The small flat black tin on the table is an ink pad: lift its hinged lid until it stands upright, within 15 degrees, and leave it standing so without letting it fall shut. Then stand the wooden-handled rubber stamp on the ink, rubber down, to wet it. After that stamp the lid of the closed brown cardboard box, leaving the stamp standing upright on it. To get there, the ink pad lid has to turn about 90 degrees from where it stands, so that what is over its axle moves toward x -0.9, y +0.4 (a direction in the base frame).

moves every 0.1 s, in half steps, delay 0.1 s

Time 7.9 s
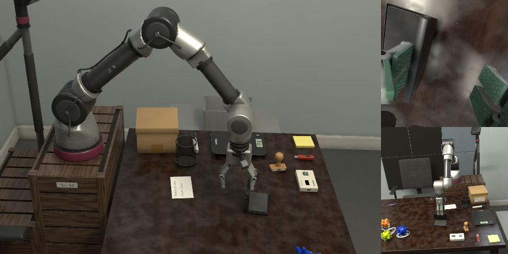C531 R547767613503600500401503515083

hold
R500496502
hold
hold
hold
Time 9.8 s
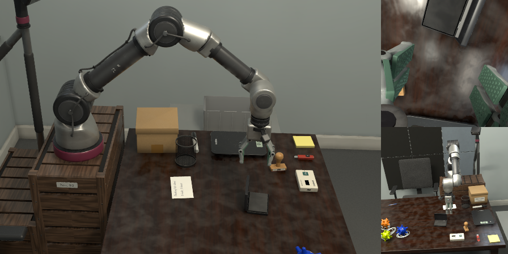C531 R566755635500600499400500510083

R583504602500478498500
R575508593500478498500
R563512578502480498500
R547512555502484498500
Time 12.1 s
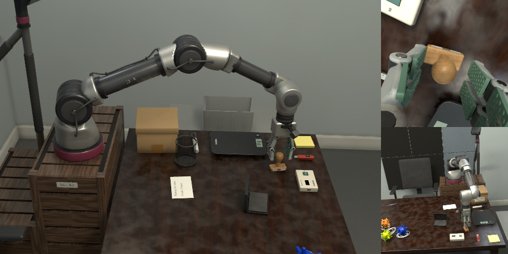C531 R591771663500600500401500486056

R498504500500500500500
hold
hold
R498498500500500500492
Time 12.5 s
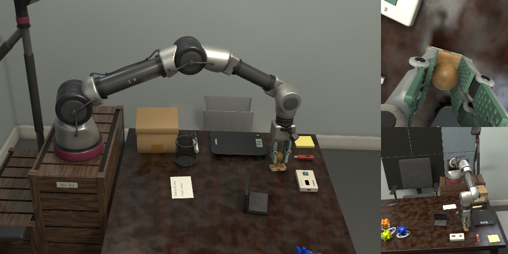C531 R591773663500600500401500487028

hold
R498494500
R496480497
R497458495
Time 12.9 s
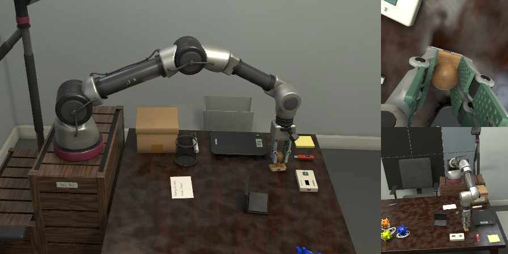C531 R590773663500600500401500487028

R496430491500496500500
R493410484500490500500
R482406464500476500500
R472418440500458500500
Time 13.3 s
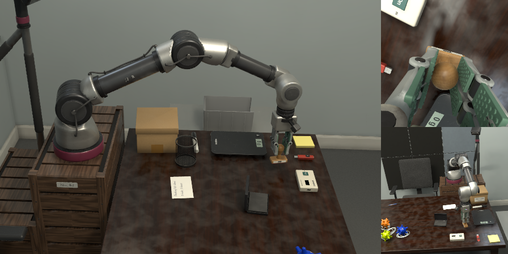C531 R590760661500600500401500483028

R464446418502446500500
R458474407500440502500
R455490400500436502500
R455494400500434500500
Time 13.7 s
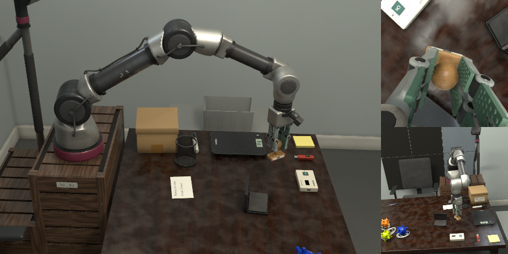C531 R583748645500600501414500448028

R455496400500434500500
R457496403498436500500
R461496412498436500500
R464496427500440500500
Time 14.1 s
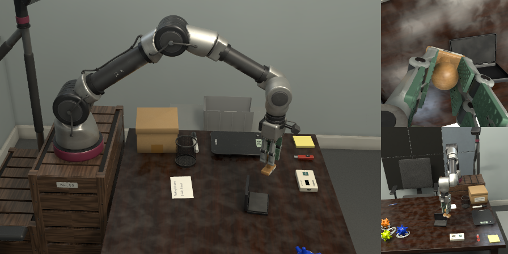C531 R573748623500600501449501414028

R475496449500454502500
R484496467500468502500
R491496484498482500500
hold
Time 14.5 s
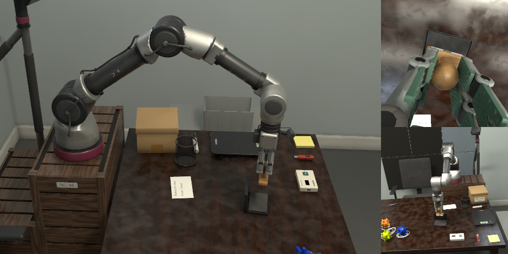C531 R568748610499600501482501402028

hold
hold
hold
R500496502
R498504502
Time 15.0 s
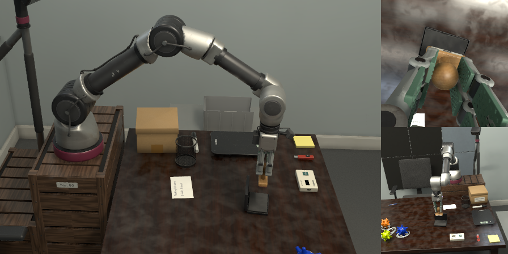C531 R568748609500600500485500401028

R498518502
R498536502
R496554501
R494564501
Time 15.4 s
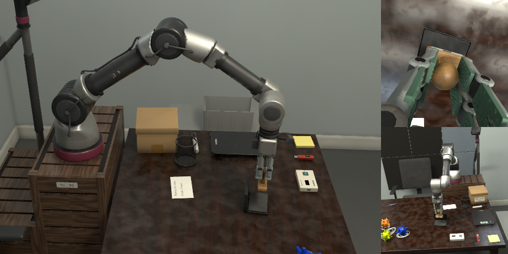C531 R567754609500600500485500401028

R496562501
R495550503
R495532503
R496518501
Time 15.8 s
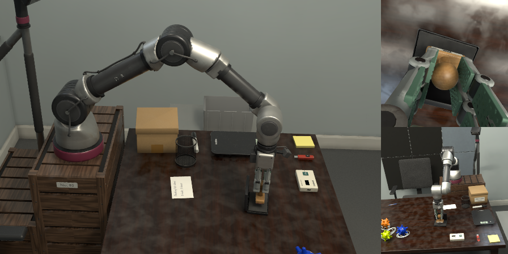C531 R567767610500600500485500401028

R498512502
R498506502500500500519
hold
hold
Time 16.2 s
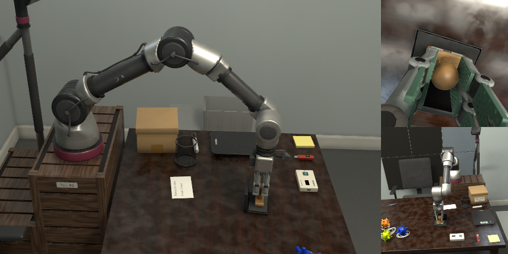C531 R567770610500600500485500401028

hold
hold
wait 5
R499496504
hold
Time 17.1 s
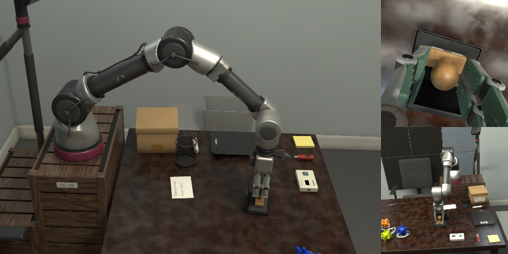C531 R567770610500600500485500401047

hold
hold
R498496502500500500475
hold
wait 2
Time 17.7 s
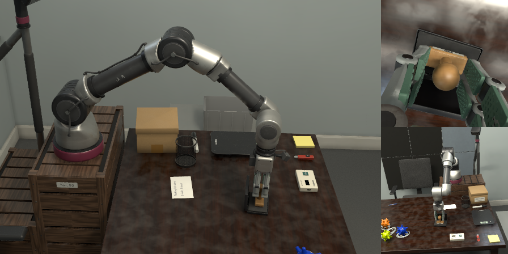C531 R567770610500600500485500401047

hold
hold
R500486502
R500466502500500500492
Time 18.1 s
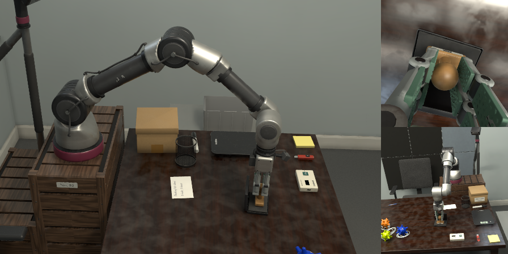C531 R567770610500600500485500401028

R500436500
R502406500
R499386504
R494376509
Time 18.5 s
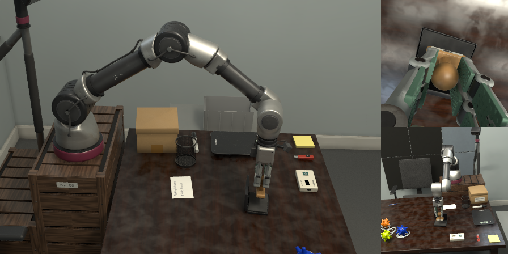C531 R567758610500600500485500401028

R472396530
R445430559
R422464581
R413484590
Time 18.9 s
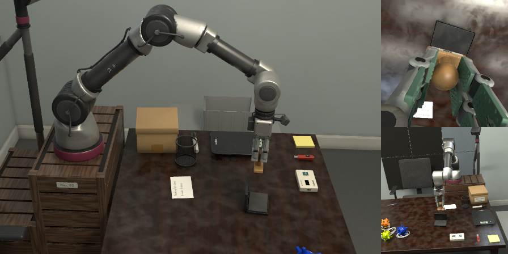C531 R561737617500600500485500401028

R411494590
R411496590
R410498592
R410498592
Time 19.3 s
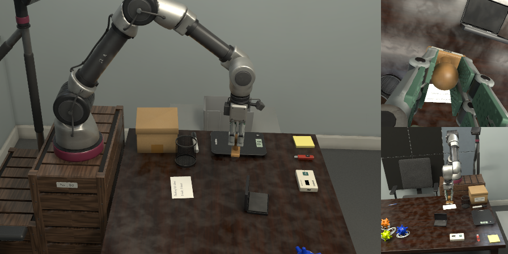C531 R543735636500600500485500401028

R410496592
R410496592
R411498590
R411498590
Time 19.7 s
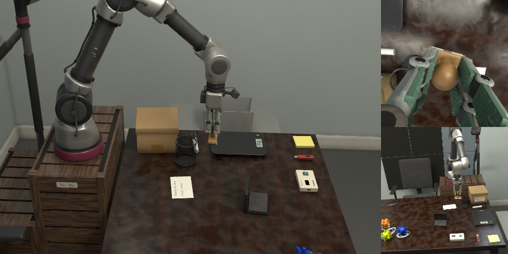C531 R524736656500600500485500401028

R411496590
R410496592
R412498592
R413498590
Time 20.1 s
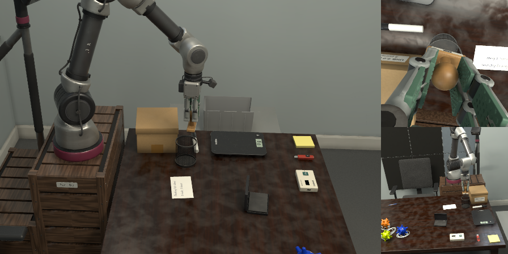C531 R505736675500600500485500401028

R413498590
R413498590502500500500
R418506583
R430518571
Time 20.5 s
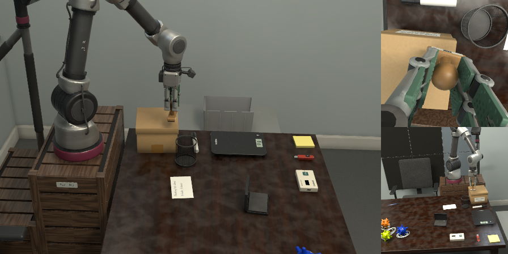C531 R486736695501600499485500401028

R447524556
R465524536
R482516519
hold
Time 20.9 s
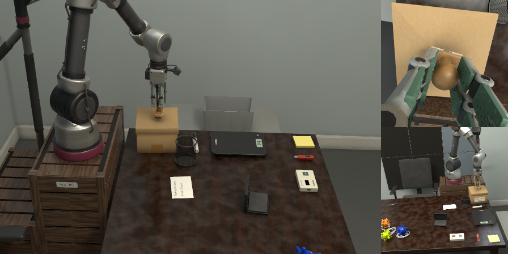C531 R474741707500600500485500401028

R498498502
hold
hold
R500500500
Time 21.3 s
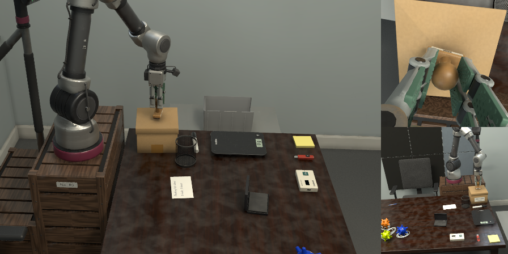C531 R473742708500600501485501401028

R498504500
R498508500
R498508500
R498508500
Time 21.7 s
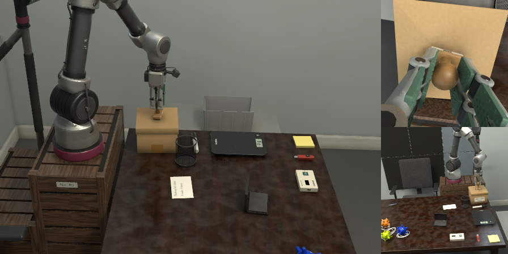C531 R473743708500600501485500401028

R498510500
R498496500
hold
hold
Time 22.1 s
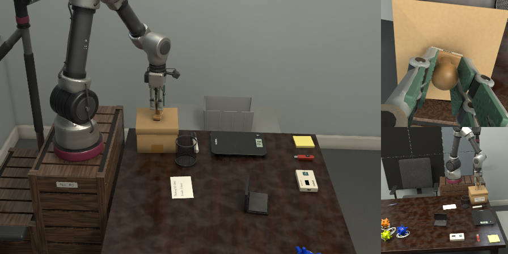C531 R473744708500600501485501401028

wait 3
R498500500
hold
R498500500
hold
hold
R498500500500500500533
R498498500
hold
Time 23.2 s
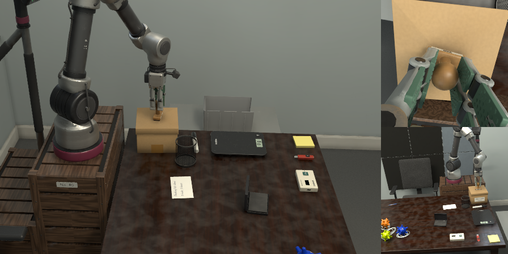C531 R473744708500600501485500401028

R498494500
R498478500
R498460500
R498436500498500500500
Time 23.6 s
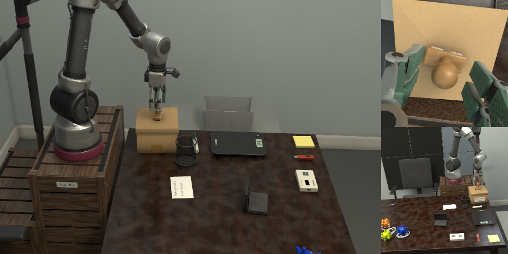C531 R473743708500600501485501401061

R498416500
R498408500
R500410500
R500428500
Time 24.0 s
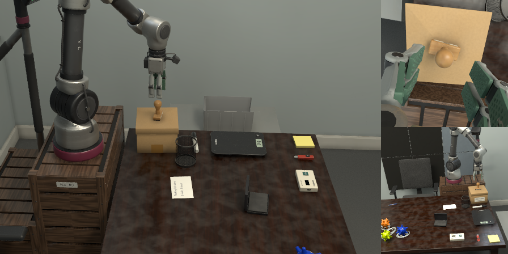C531 R473726708500600500485500401061

R498450500
R498474500
hold
hold
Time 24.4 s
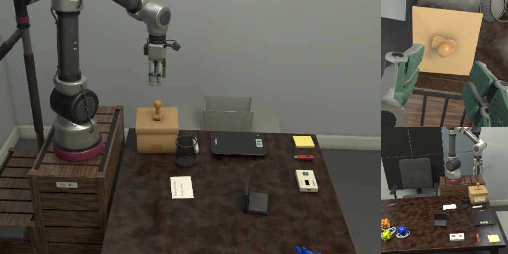C531 R473715708500600500485500401061

hold
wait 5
R496498499
hold
R498498500
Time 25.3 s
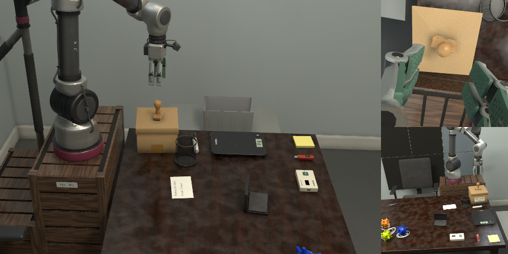C531 R473715707500600500485500401061

hold
hold
hold
hold
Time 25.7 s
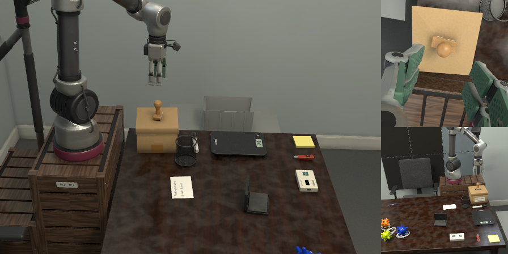C531 R473715708500600500485500401061

hold
hold
hold
hold
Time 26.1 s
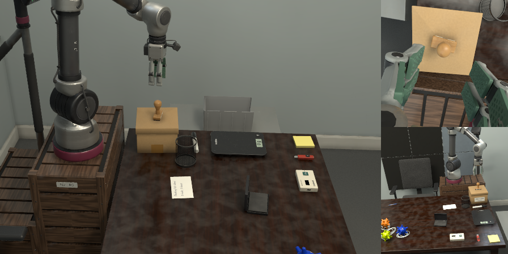C531 R473715708500600500485500401061

done
